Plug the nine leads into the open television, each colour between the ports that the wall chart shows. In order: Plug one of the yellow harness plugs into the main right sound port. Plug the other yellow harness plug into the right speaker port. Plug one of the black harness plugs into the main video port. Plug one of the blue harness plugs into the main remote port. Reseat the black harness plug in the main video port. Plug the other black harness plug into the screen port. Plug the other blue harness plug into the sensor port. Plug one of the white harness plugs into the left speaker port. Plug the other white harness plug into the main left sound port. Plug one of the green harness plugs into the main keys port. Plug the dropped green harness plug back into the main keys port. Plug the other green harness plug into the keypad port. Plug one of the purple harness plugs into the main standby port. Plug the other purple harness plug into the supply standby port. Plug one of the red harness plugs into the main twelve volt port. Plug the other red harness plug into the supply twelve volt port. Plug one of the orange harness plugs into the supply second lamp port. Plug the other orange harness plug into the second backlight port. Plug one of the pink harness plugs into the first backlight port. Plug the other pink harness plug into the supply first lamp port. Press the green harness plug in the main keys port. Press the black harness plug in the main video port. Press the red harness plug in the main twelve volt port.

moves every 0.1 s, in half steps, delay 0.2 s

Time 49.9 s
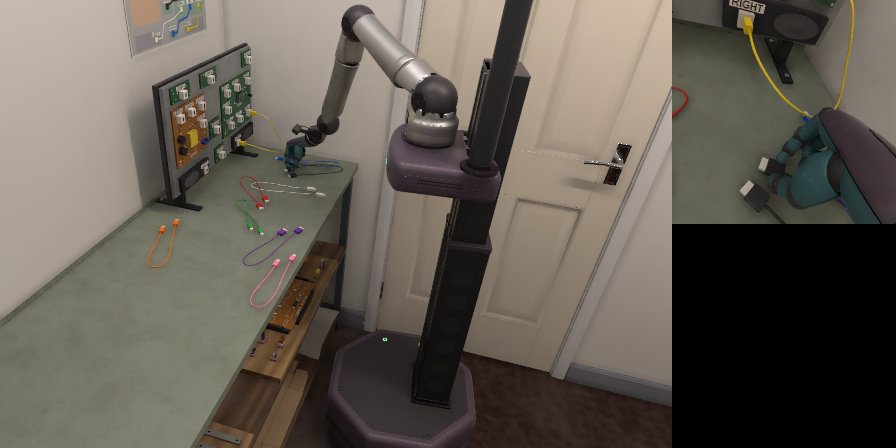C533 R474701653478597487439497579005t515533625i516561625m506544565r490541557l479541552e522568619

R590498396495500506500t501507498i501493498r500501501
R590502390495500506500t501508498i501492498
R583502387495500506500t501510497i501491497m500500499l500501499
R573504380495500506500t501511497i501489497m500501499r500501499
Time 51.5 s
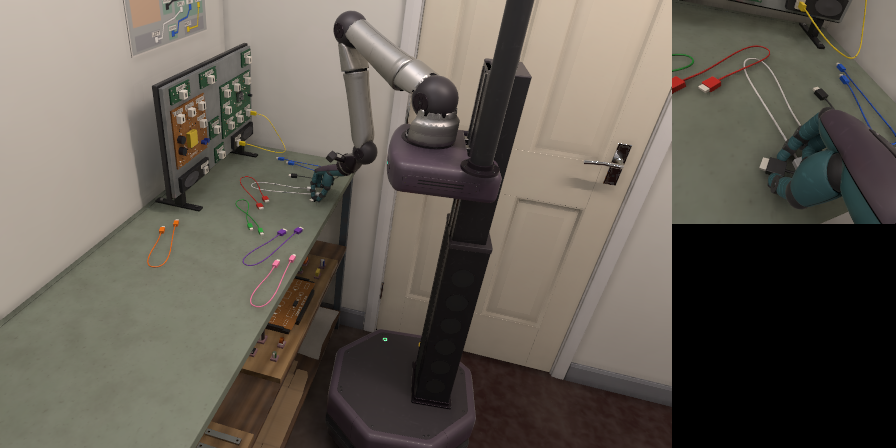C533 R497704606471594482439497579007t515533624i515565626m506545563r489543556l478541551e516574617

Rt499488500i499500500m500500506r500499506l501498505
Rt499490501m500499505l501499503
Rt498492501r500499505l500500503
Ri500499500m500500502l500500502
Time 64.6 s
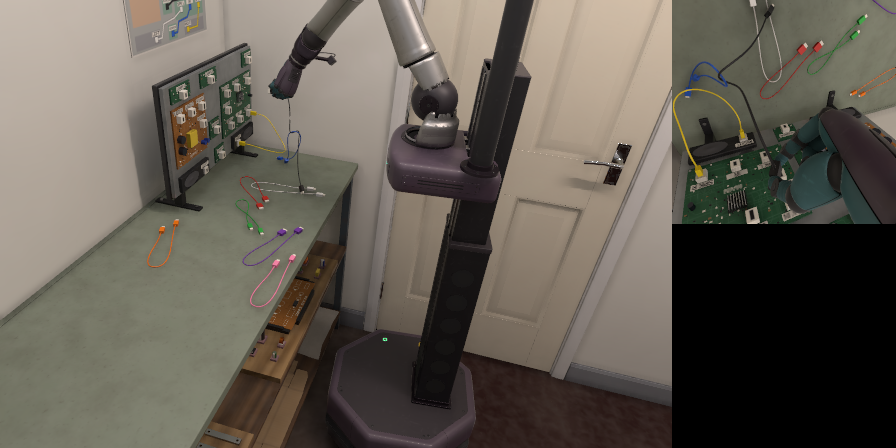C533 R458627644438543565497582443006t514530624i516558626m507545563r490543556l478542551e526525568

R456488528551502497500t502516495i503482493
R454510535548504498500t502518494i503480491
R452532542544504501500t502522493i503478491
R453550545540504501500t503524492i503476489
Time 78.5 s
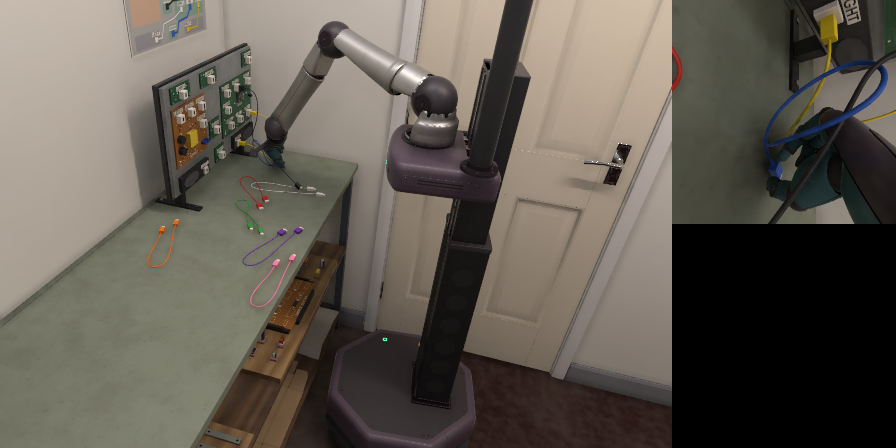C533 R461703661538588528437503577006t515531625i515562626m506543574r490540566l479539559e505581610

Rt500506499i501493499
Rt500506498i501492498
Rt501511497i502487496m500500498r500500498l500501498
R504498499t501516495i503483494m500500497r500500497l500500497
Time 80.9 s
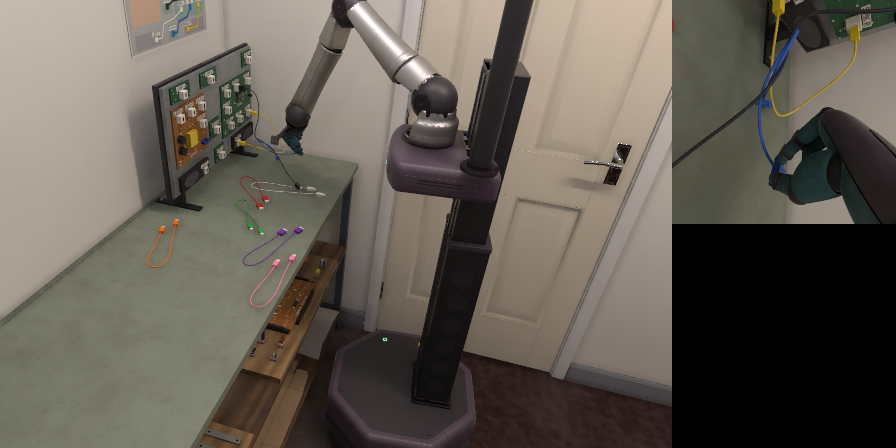C533 R482683652538587532435501576001t514535625i518557627m506545563r490543557l478542551e516553605

R558430399507498494500t507527489i501471486
R542436389508498493500t508528488i504470485
R525442382508496493500
R511448376508496493500t508529487
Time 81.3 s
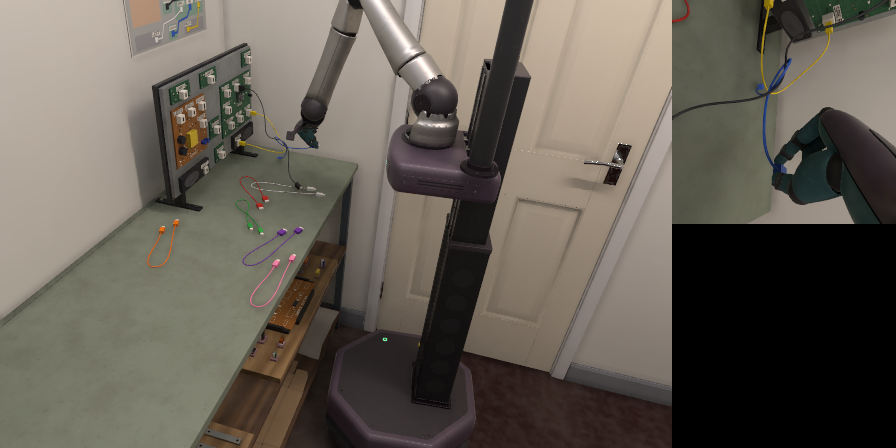C533 R494671638540584536434500575000t512536625i516557626m506545563r490543556l478542551e521541595

R500452373508498493500e493468433
R490456369507498494500
R485462373507498494500
R480468383507498494500
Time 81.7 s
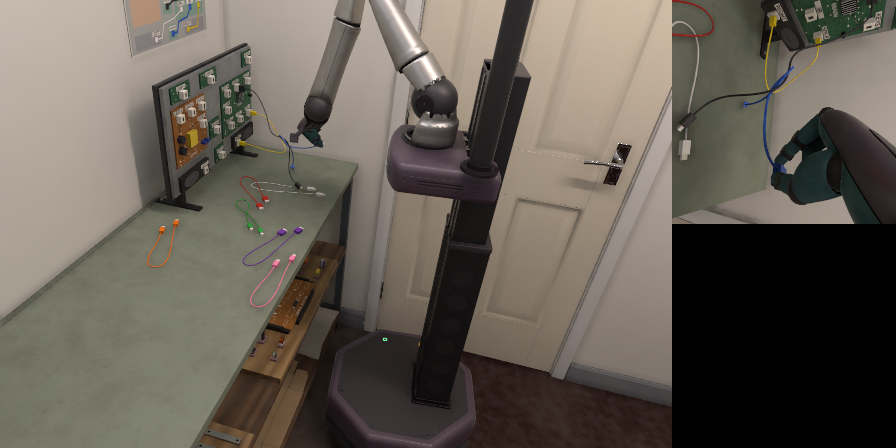C533 R495663618542581541433498574000t513536625i516557626m506545563r490543556l478542551e520535584

R479474394507498494500
R476478407505498496500
R478482419503498497500e480504466
R479484429503498497500
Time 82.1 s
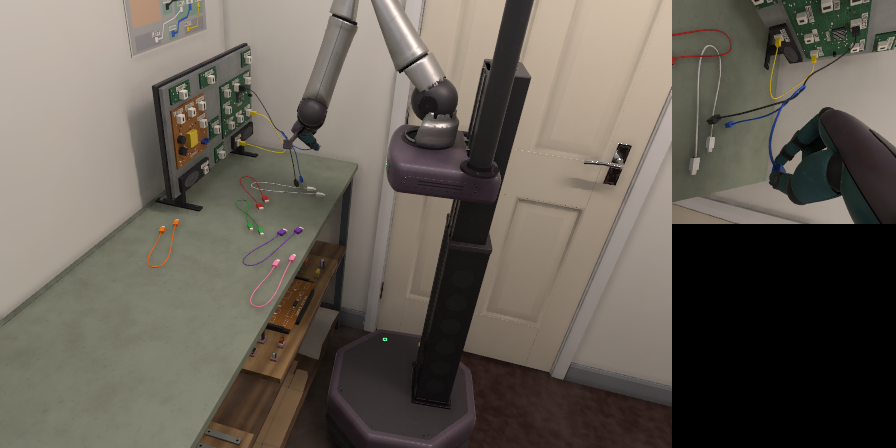C533 R492657599544578544432497573000t515536625i516557626m506545563r490543556l478542551e517534575

R482488441t504527489i505473487m500501499
R485490450t503519493i503480492r500500499
R489492464t503515495i503484494
R494494479t502515495
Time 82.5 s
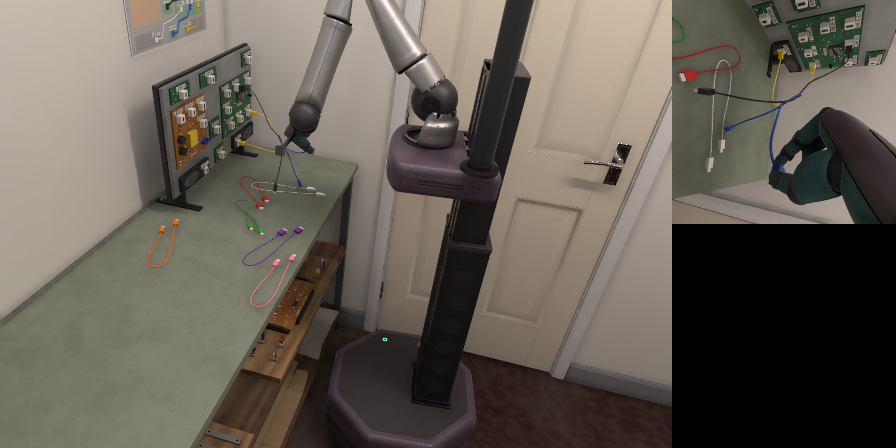C533 R488655588544577546431497572000t515536625i516557626m506545563r490543556l478542551e514534570

hold
hold
hold
hold
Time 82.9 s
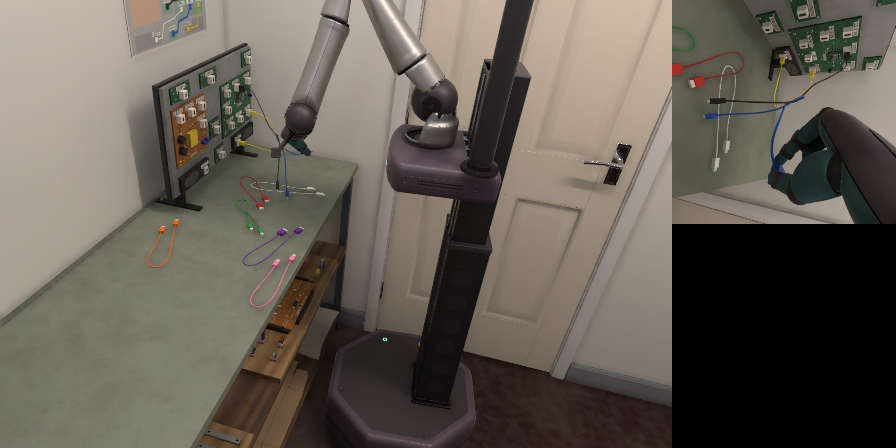C533 R487654584544577546431497572001t516536625i517558627m506546562r490543556l478542551e513534569

hold
R501500502
R501500504
hold
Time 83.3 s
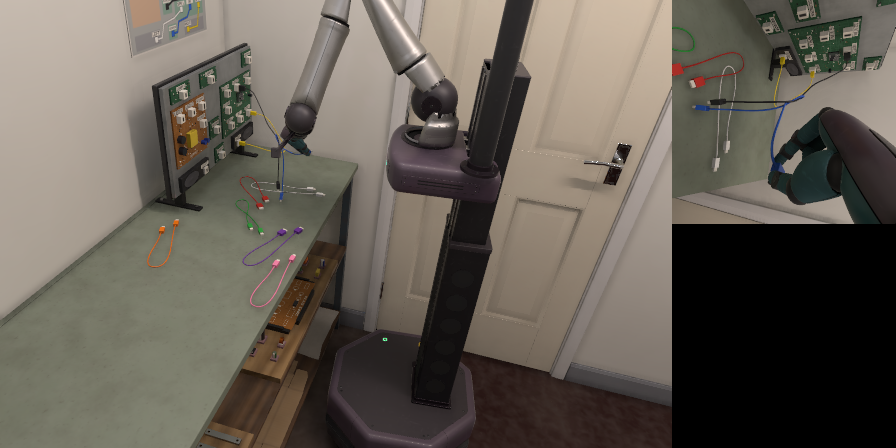C533 R487654584544577546431497572001t516536625i517558627m506546562r490543556l478542551e513534569

hold
hold
R501522489500496500500t500514496i501483494
R498546478500492500500
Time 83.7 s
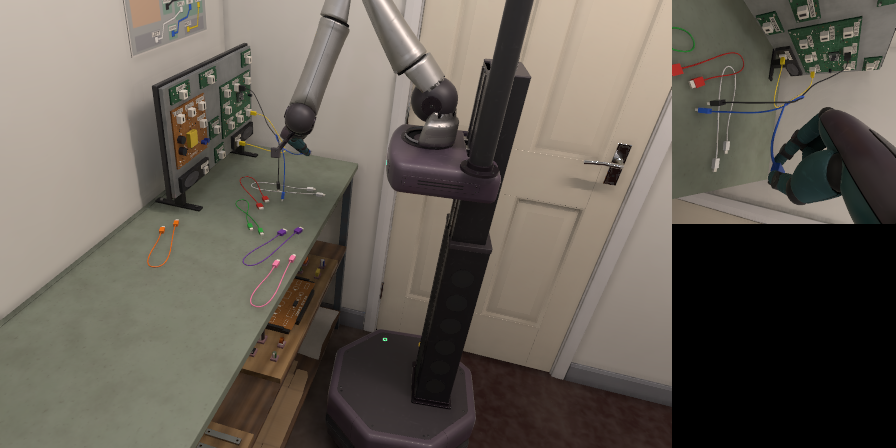C533 R486654585544577546431497572001t516536625i517558627m506546562r490543556l478542551e513535569

R495580464502484499500e429568486
R495600456500480500500
R496608453500476500500
R499604454500476500500
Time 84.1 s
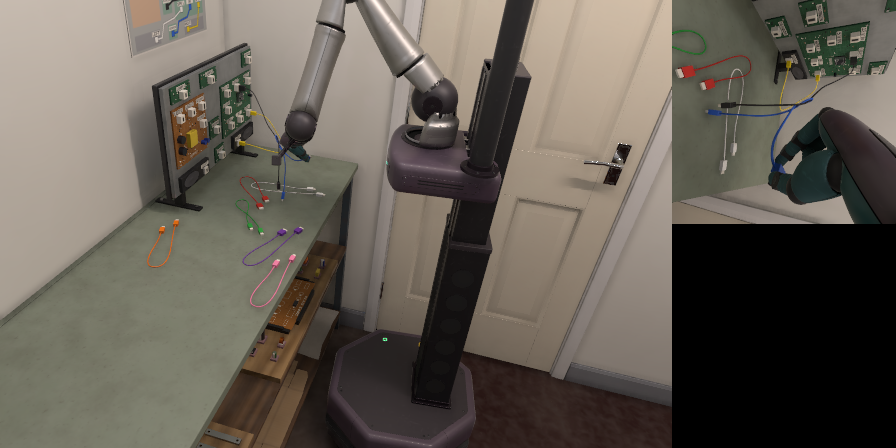C533 R485662581542576549427497569001t515535625i516557627m506545562r490543556l478542551e504543567

R498594459501478502500t501517494i503482493
R497584463501482502500t501520493i504479492e445582470
R499572469498484501500t501518494i503481493e458572473
R499562475498486501500t500515495i502483494e467564479
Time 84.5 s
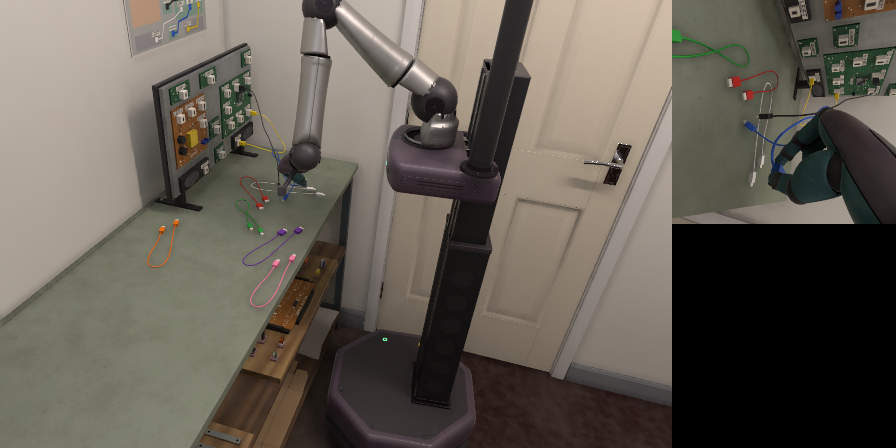C533 R484679574536576554419497559001t515535625i516557626m506545562r490543556l478542551e493558561

R500552479498490501500t503515495
R499542484500492500500
R501528489
hold
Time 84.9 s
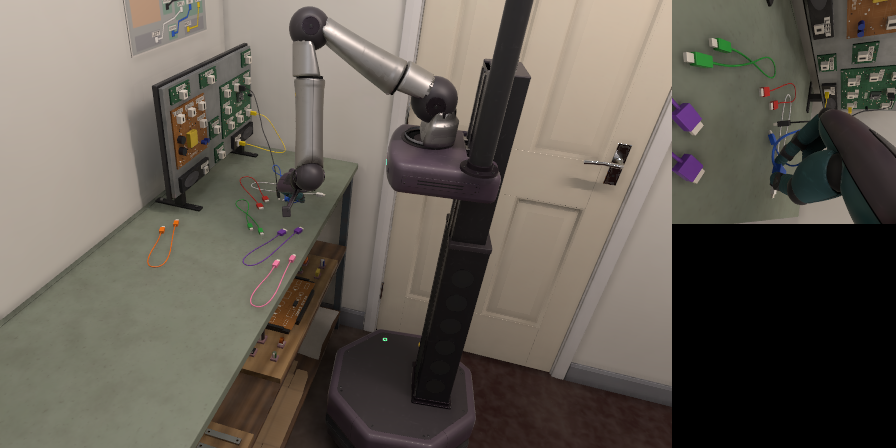C533 R484689570532576556415497553001t514535625i516557627m506545562r490543556l478542551e488567558

hold
hold
hold
hold
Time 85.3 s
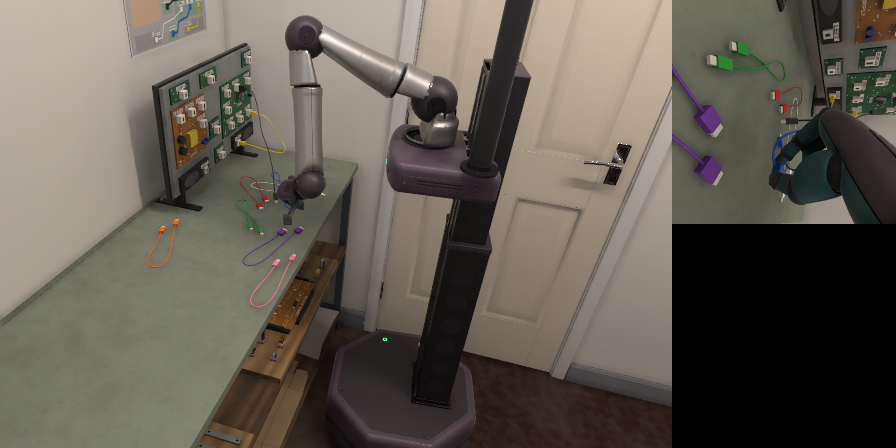C533 R483692569531576557414497552001t514535625i516557627m506545562r490543556l478542551e487569557

hold
hold
hold
hold
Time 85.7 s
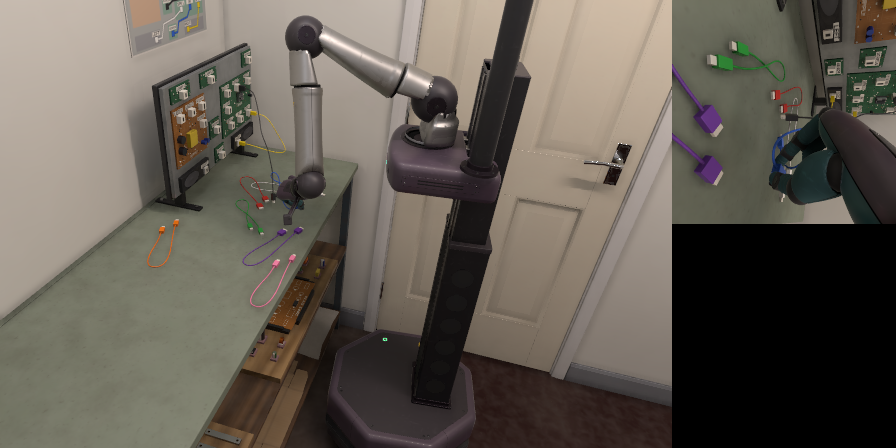C533 R483692569531576557414497552001t514535625i516557627m506545562r490543556l478542551e487569557

hold
hold
Rt501515495
hold
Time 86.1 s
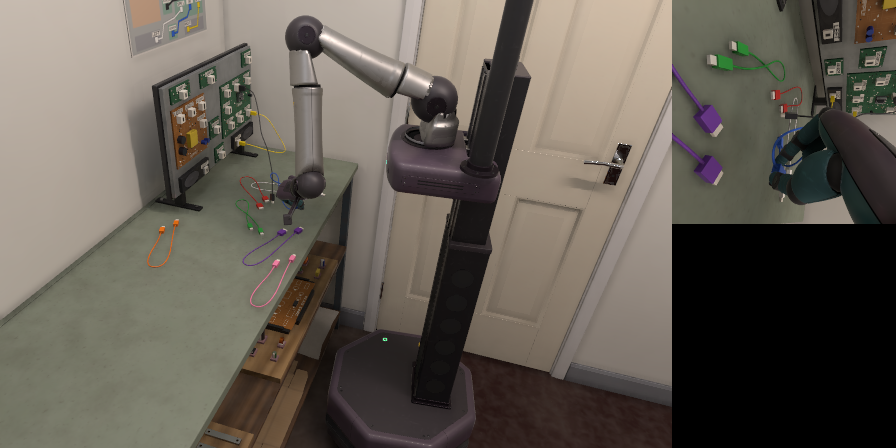C533 R483692569531576557414497552001t514535625i516557627m506545562r490543556l478542551e487569557

hold
hold
hold
hold
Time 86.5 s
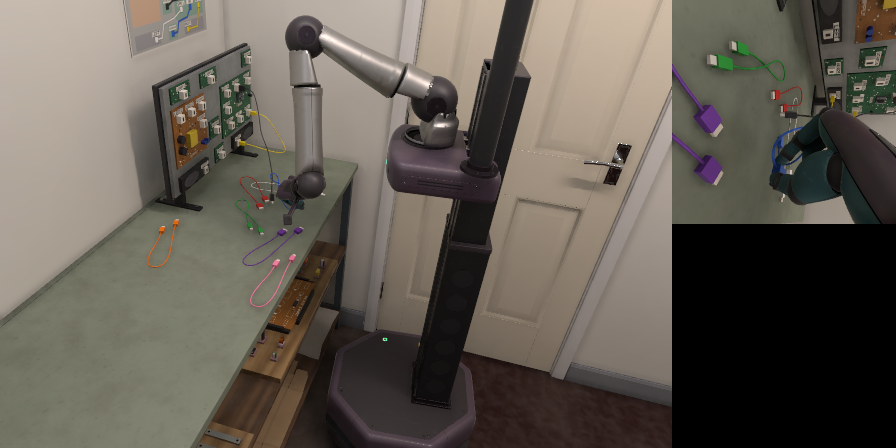C533 R483692569531576557414497552001t514535625i516557627m506545562r490543556l478542551e487569557

hold
hold
hold
hold
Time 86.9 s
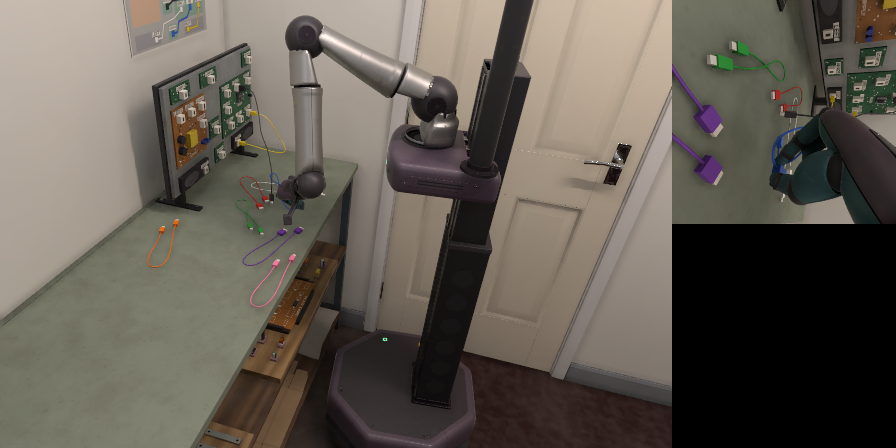C533 R483692569531576557414497552001t514535625i516557627m506545562r490543556l478542551e487569557

hold
hold
hold
hold
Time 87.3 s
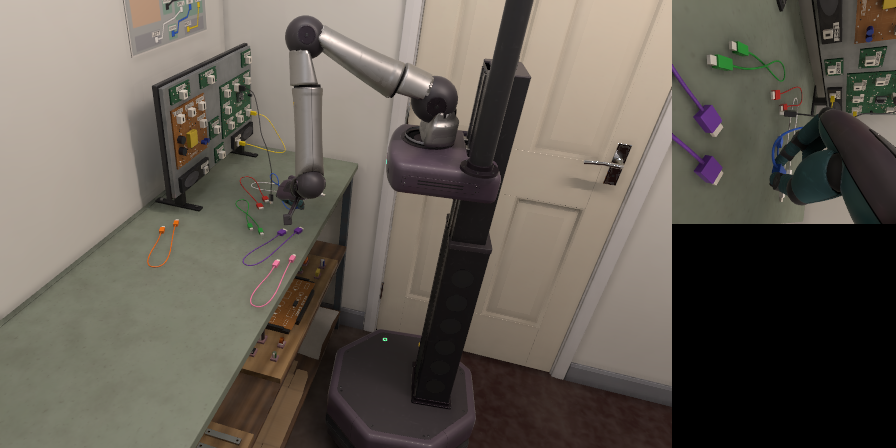C533 R483692569531576557414497552001t514535625i516557627m506545562r490543556l478542551e487569557

hold
hold
hold
hold
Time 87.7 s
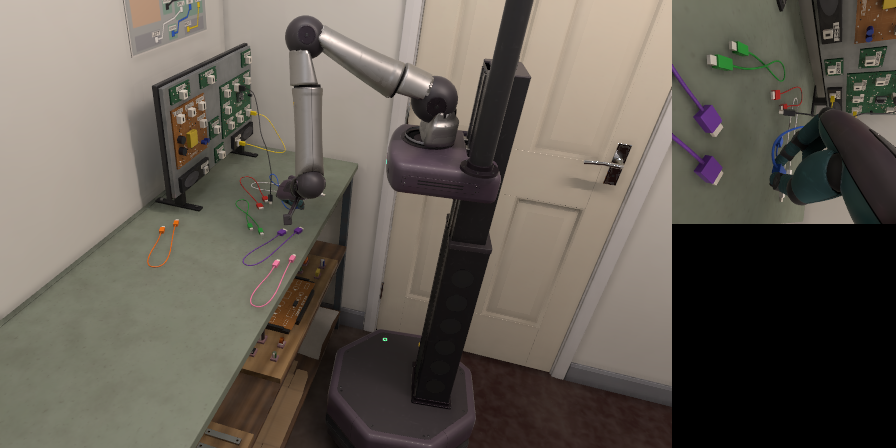C533 R483692569531576557414497552001t514535625i516557627m506545562r490543556l478542551e487569557

hold
hold
hold
hold
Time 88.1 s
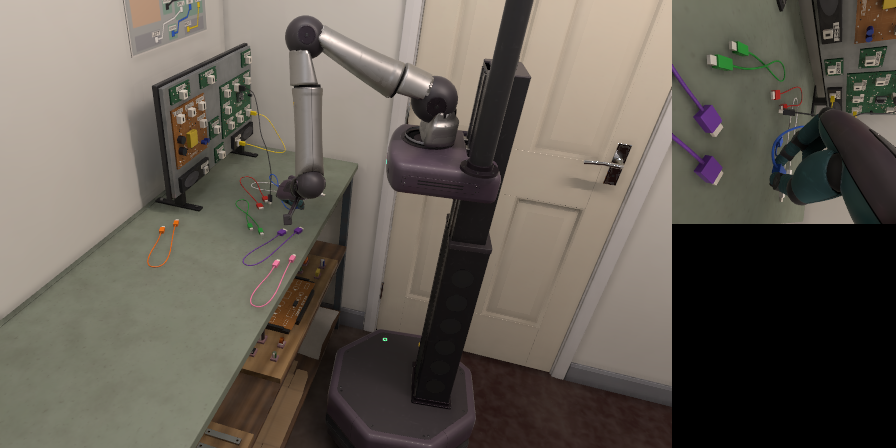C533 R483692569531576557414497552001t514535625i516557627m506545562r490543556l478542551e487569557

hold
hold
hold
hold
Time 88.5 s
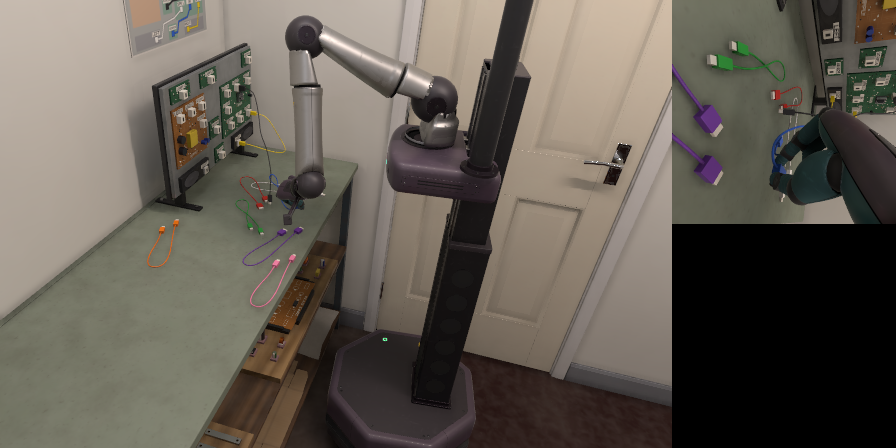C533 R483692569531576557414497552001t514535625i516557627m506545562r490543556l478542551e487569557

hold
hold
hold
R501498498
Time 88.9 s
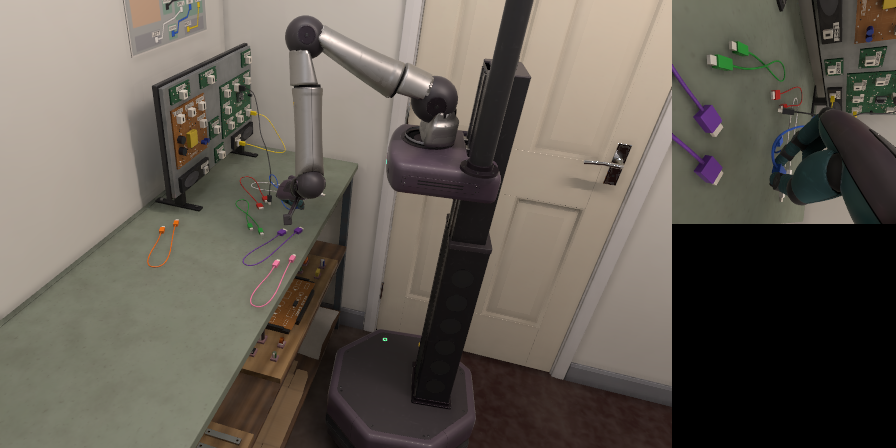C533 R483692569531576557414497552001t514535625i516557627m506545562r490543556l478542551e487569557

R499500484
R497504463
R498508444
R498512432
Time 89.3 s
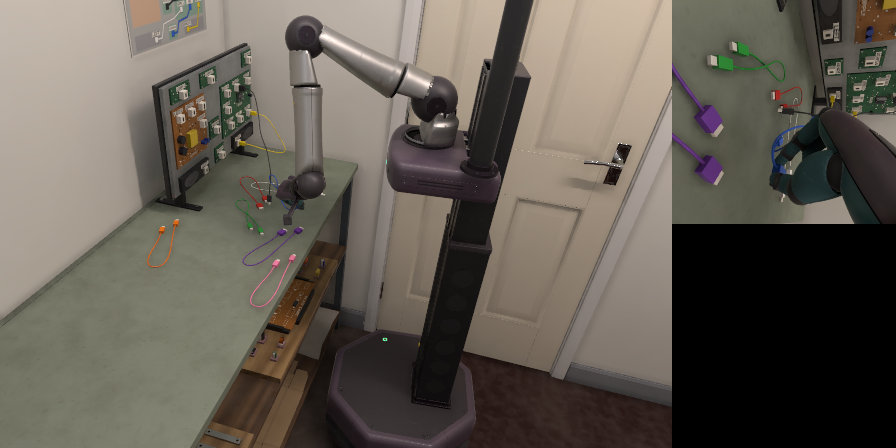C533 R483692567531576557414497552001t514535625i516557627m506545562r490543556l478542551e487569555

R500512431e492524461
R500510435e494526464
R502510445e494522473
R503508453
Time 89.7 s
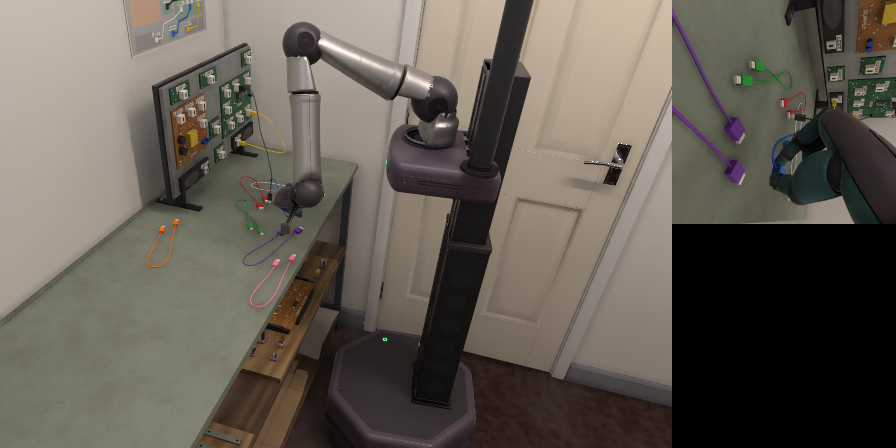C533 R483694557531576557414497552001t514535625i516557627m506545562r490543556l478542551e486573549

R501506460
R500506466
R500502479
hold
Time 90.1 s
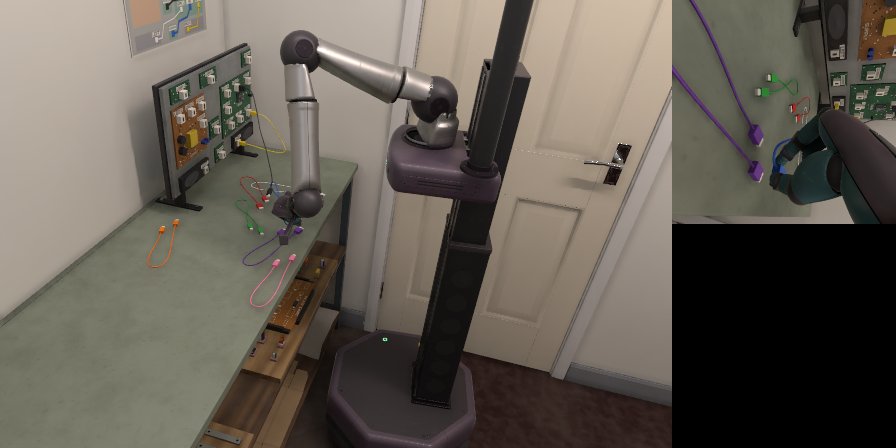C533 R483695549531576557414497552001t514535625i516557627m506545562r490543556l478542551e485576545

hold
hold
hold
hold
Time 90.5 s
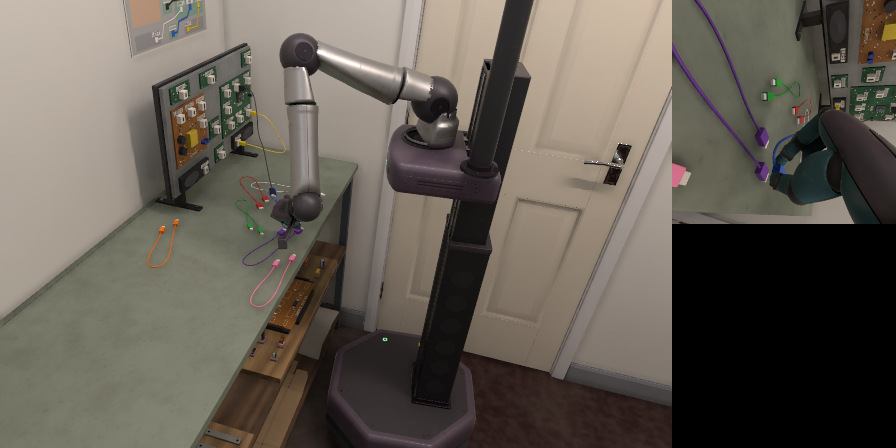C533 R482696547531576557414497552001t514535625i516557627m506545562r490543556l478542551e485576544

hold
hold
hold
hold
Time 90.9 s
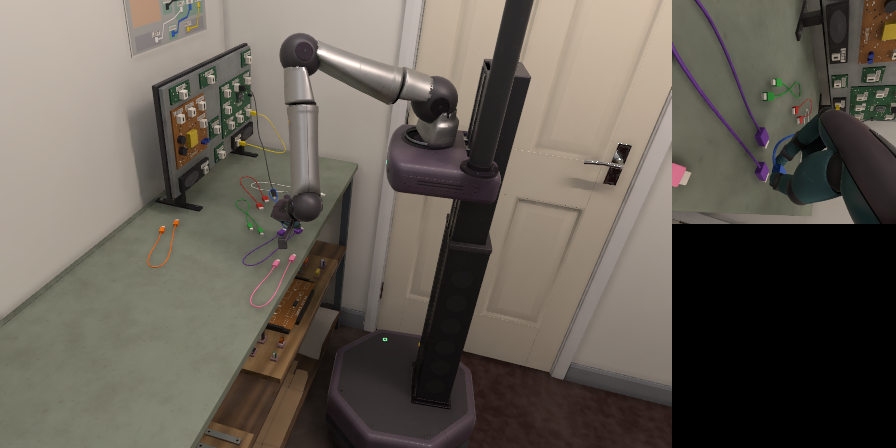C533 R482696547531576557414497552001t514535625i516557627m506545562r490543556l478542551e485576544

hold
hold
hold
R508480519
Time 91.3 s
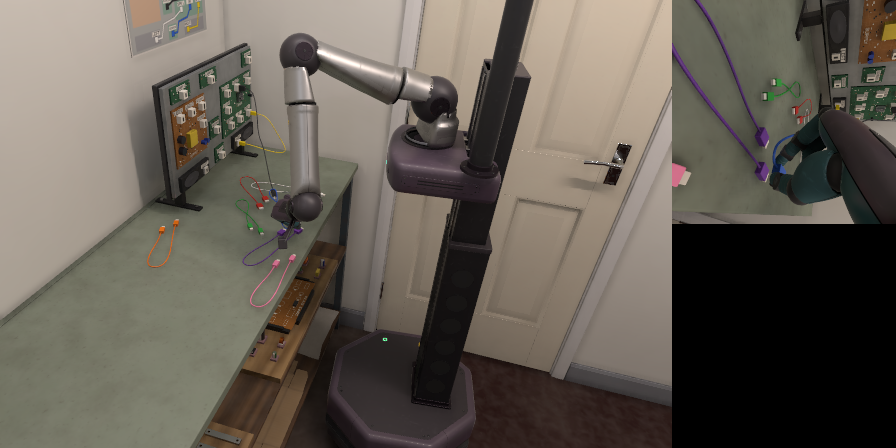C533 R482696547531576557414497552001t514535625i516557627m506545562r490543556l478542551e485576544

R512456540
R519428565501498496500e523424556
R525410582502498491500
R530400593504496484500
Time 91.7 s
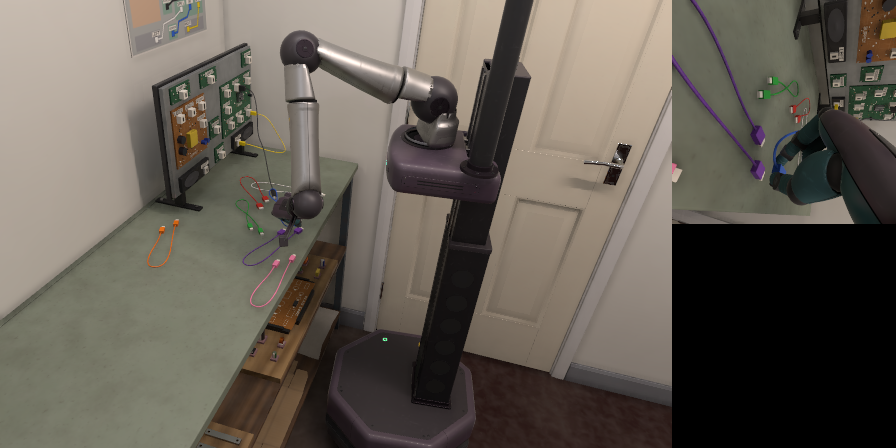C533 R483692550531576557414497551001t514535625i516557627m506545562r490543556l478542551e487570547

R531398597504496480500
R534398599506494477500t503517495i504480492
R534398599505492475500t503515495i503482493e583392569
R536398600505492475500t503517495i503480492e595394566
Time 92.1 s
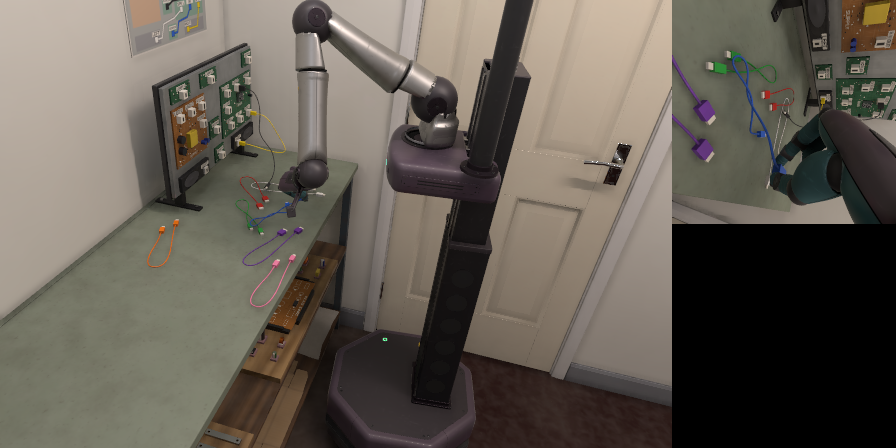C533 R488676565536573559413503550001t513535625i516557627m506545562r490543556l478542551e496553559

R536398600505492475500t504516495i500482493e605398558
R536398600505492475500i501484494
R534400600505492474500
R534402600505490474500t505519494i503481492
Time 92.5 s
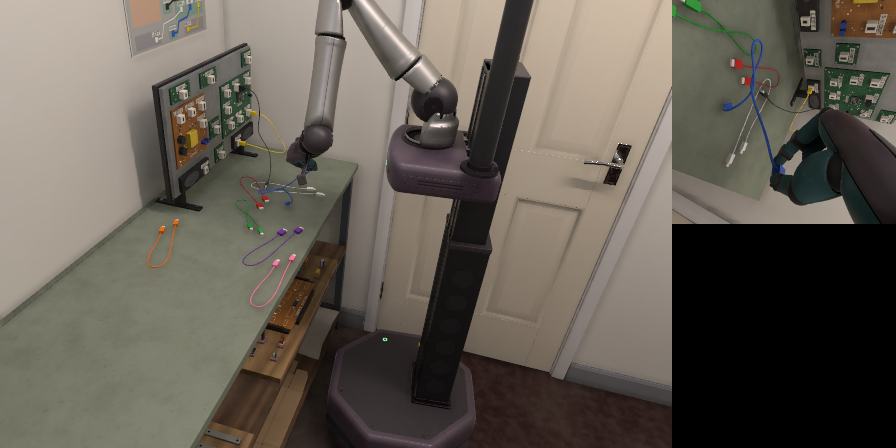C533 R493660581543566562412514546001t513534625i518556626m506545562r490543556l478542551e512536569

R535402602505490474500t504521493i504479491
R535402602505488474500t504524491i504476489
R533402603505488474500t505527490i502474488
R531404605504486472500t506529488i504472486
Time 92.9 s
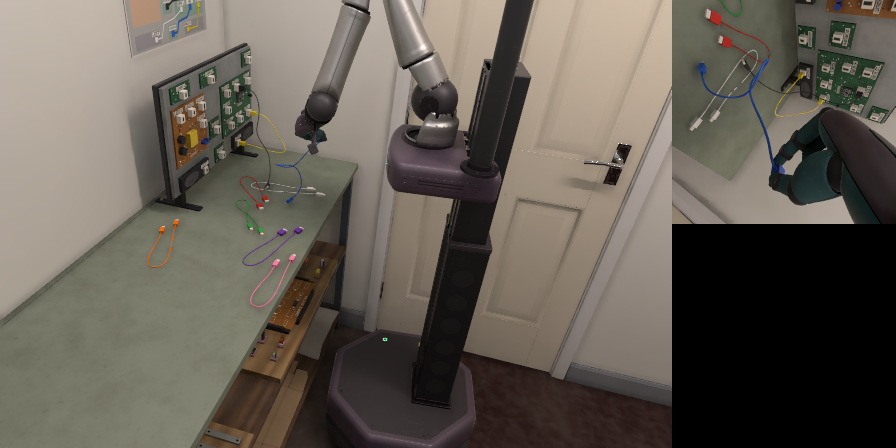C533 R499644597548557566413526541001t514534625i518556626m506545562r490543556l478542551e533522571

R530406606502486472500t507531487i505471485
R528408608502484472500i505471485
R526408609502482472500t507530487
R523412612503480470500
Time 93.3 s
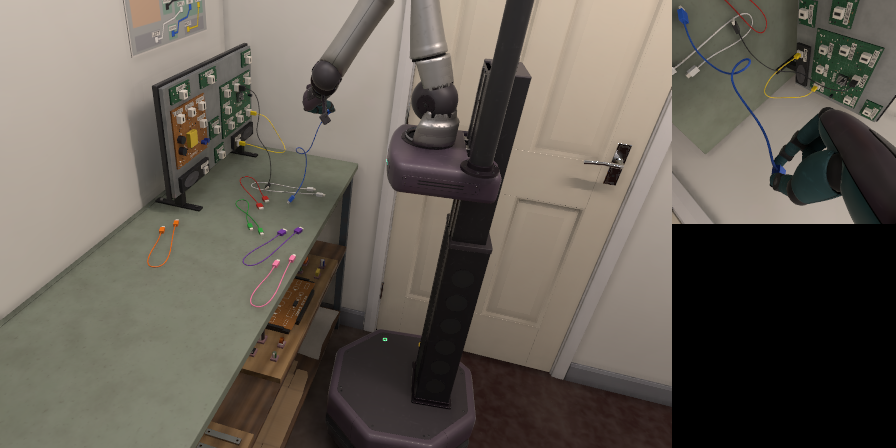C533 R504628614552549571415539536001t513535625i516556626m506545562r490543556l478542551e551515566

R521414613503478468500
R515420614503474468500
R511426614502472466500
R502438612504468465500
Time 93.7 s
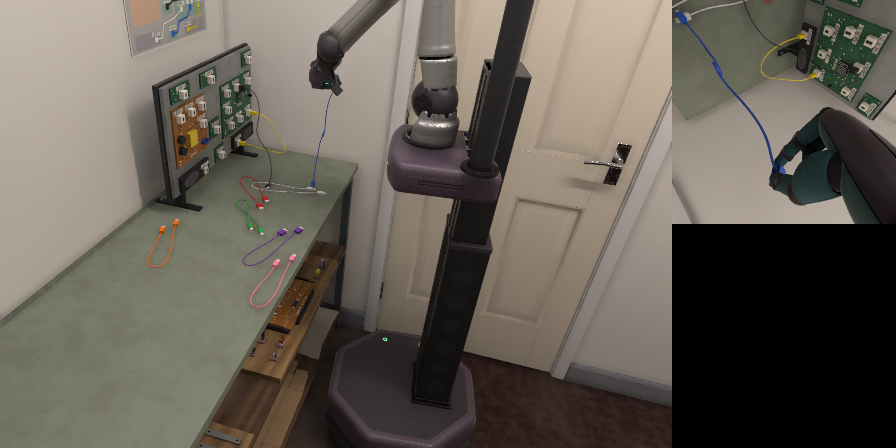C533 R507614632551539577419552527001t514535625i516556626m506545562r490543556l478542551e560513562

R495452608504466463500
R484470599506462465500
R474486589504462465500e479510548
R462506574507460467500e472514559
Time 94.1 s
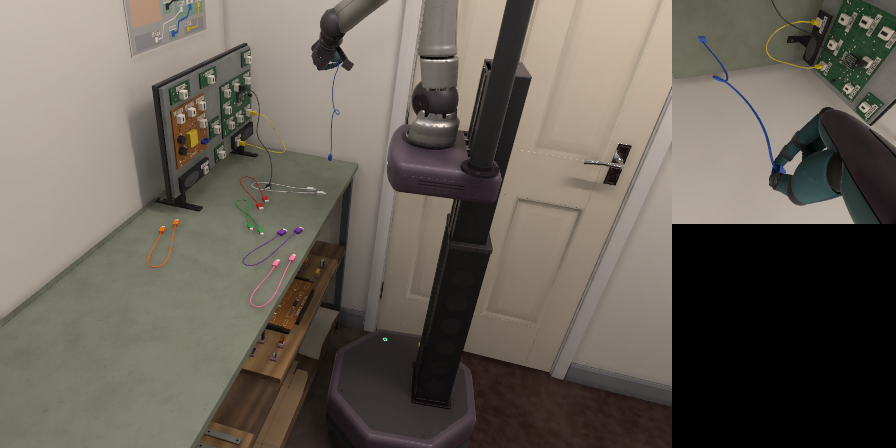C533 R507604650544529585427567515001t514535625i516556626m506545562r490543556l478542551e559514564

R449524561505460467500
R439546547507460469500
R430562538507460469500
R421578528508460471500
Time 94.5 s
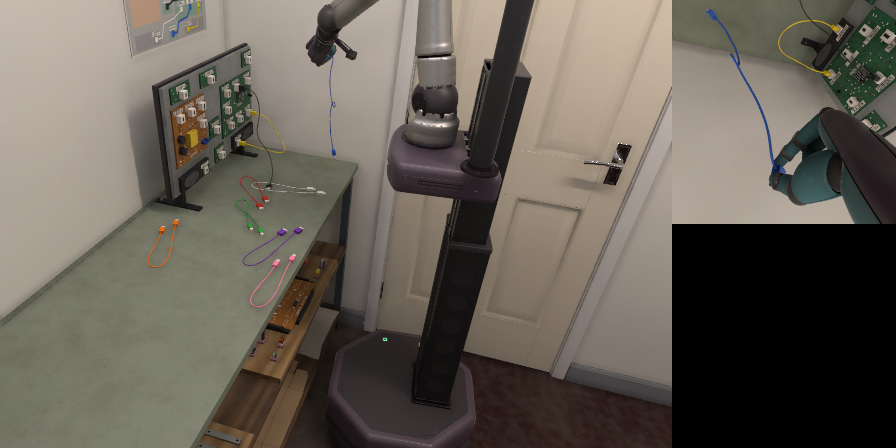C533 R500604663529519594439580502001t514535625i516556626m506545562r490543556l478542551e554517574

R416588519508458471500
R411598510508460472500
R409604504508460472500
R408606498509462474500
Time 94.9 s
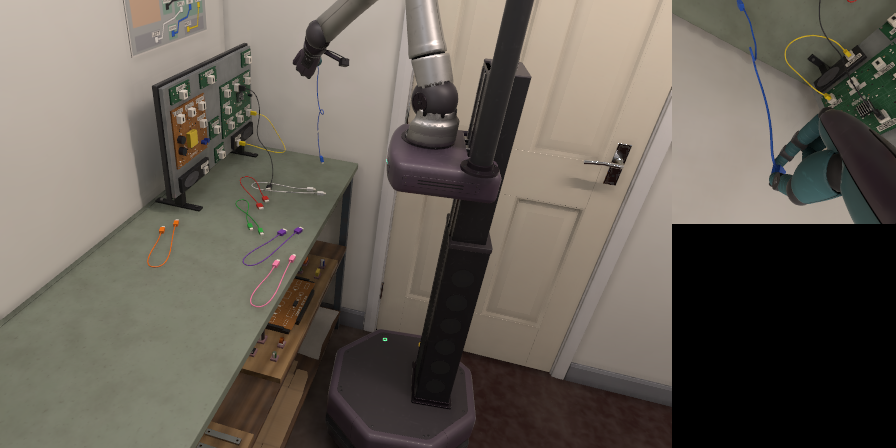C533 R486617668510512599454589494001t514535625i516556626m506545562r490543556l478542551e542524586

R407606495509462474500e417576558
R408608492510464476500e419582551
R409608490510466476500e421586544
R408608486508466479500
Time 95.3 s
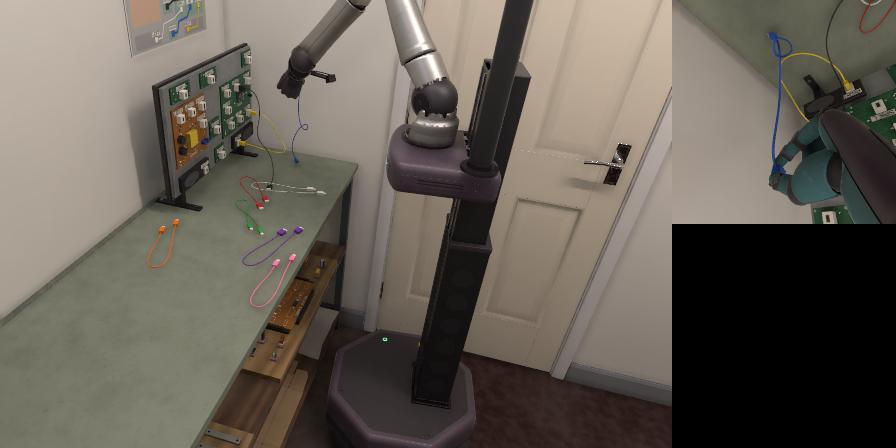C533 R470634668490507599470595490001t514535625i516556626m506545562r490543556l478542551e528535595

R408604486508468479500
R406602484508470479500
R404598487509472481500
R409584490
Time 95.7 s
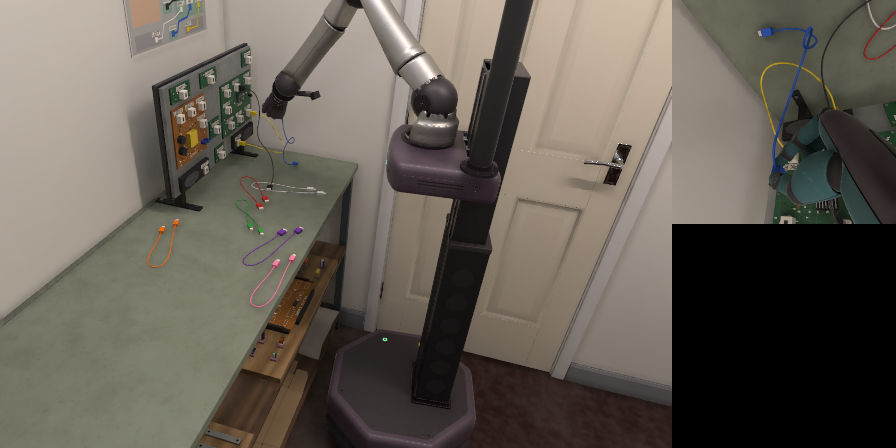C533 R454651667473505596484598491001t514535625i516556626m506545562r490543556l478542551e515550600

R423564494e449580505
R449536496t504531487i505471486
R474516497500498500500
Rt503524491i504478490
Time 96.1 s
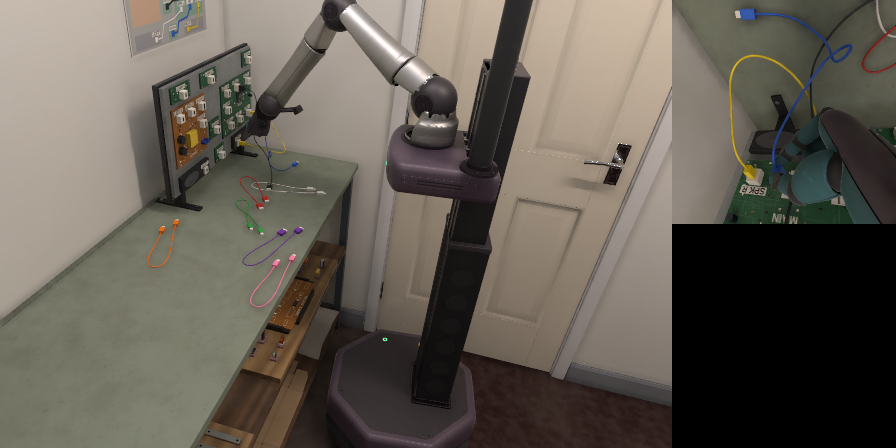C533 R439664665464504593492599493001t514535625i516556626m506545562r490543556l478542551e505564601

Rt503516495i502485494
hold
hold
hold
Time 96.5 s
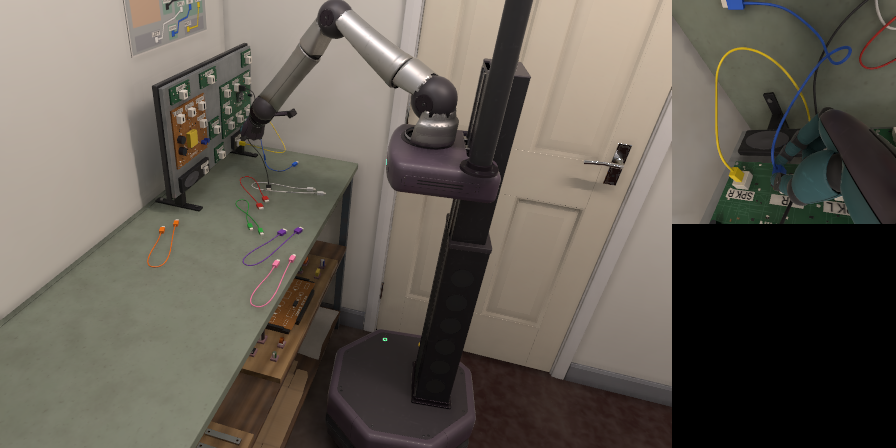C533 R437666665464504593492599493001t512535625i516557626m506545562r490543556l478542551e505565601

hold
R501498498
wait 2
R499498498497496509500
R496498499494494516500
R496498501494494516500
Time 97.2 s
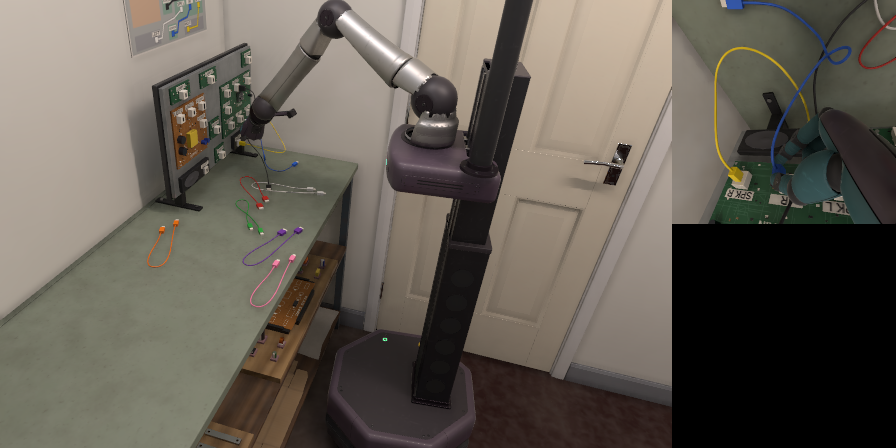C533 R437666665463504593491599492001t513535625i517557626m506545562r490543556l478542551e505565601

R496498501497496511500
R496498501
R496500501
R496498501
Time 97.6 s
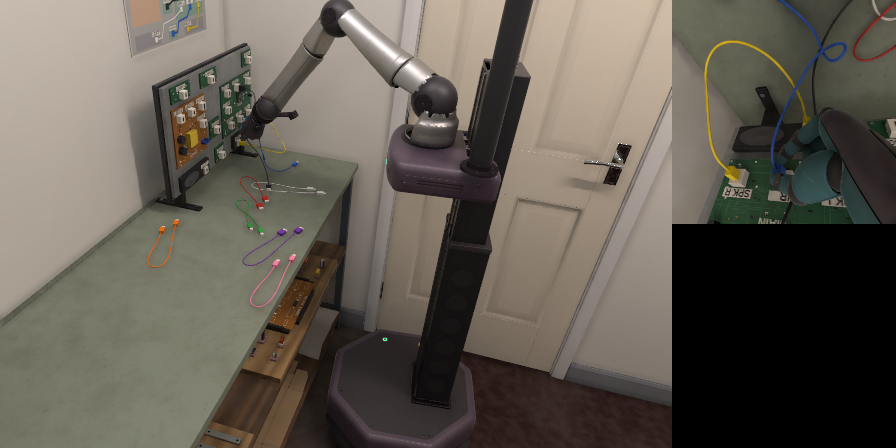C533 R436665665461503592484598490001t513535625i517557626m506545562r490543556l478542551e507564603

R494498502
R492498500501500498500
R492498500503500495500
R490496501503498495500
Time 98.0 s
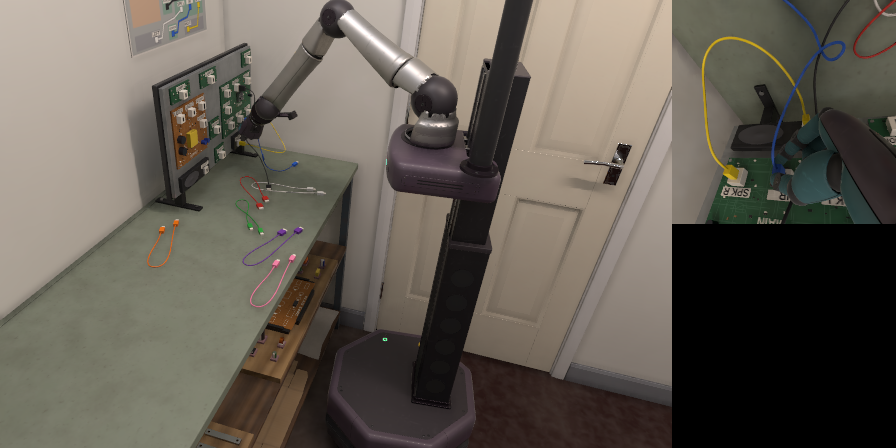C533 R435666666461503592484598490001t513535625i517557626m506545562r490543556l478542551e506565603

R488496502503498495500t503519494i502481493
R488496502503498495500t503522492i502479491
R486496502503498495500t503525491i503476490
Rt503527489i502474488
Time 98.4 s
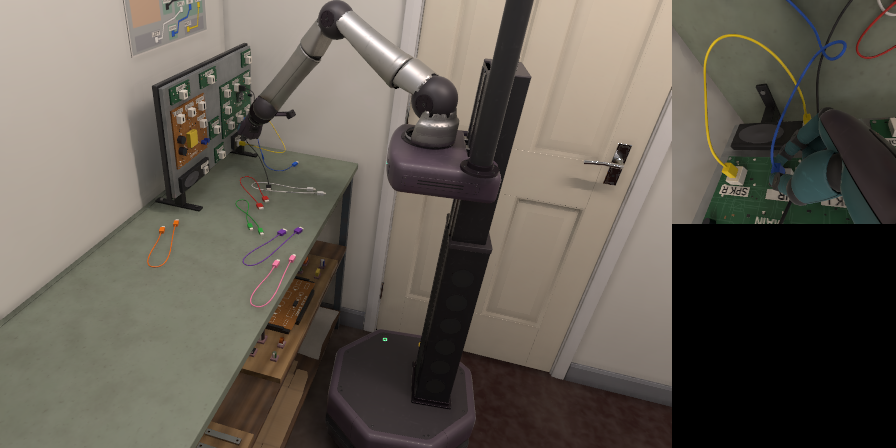C533 R434666666460503592488599491001t515535625i519556626m506545562r490543556l478542551e505566601

R492498502t502530488i497474487
Rt503531487i502471486
hold
hold
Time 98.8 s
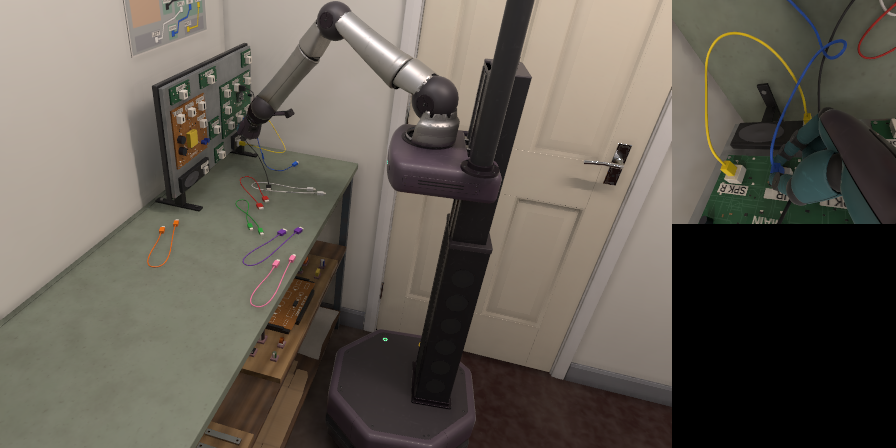C533 R433665666460503592489599492001t514535625i518556626m506545562r490543556l478542551e504566601

R490496501498498507500
R488496502495496512500
R488496502493496512500
R487496504
